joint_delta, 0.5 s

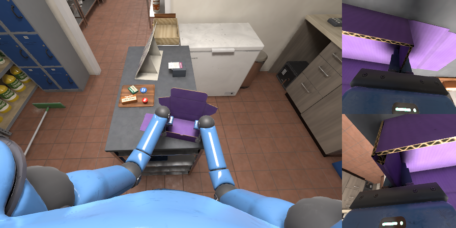R joints -13 6 91 -7 -76 20, 542 -137 26, 37 -4 -93, 11 99 0, 16. L joints -17 13 83 -3 -81 11, 551 82 21, 26 -3 -97, 10 99 0, 7. Torso joints 804. Base. Camera 96 6 837, 55 6 -83, 10 -99 0

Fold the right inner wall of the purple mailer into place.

R499504487500509499491 L503503480502514498494 B500500500
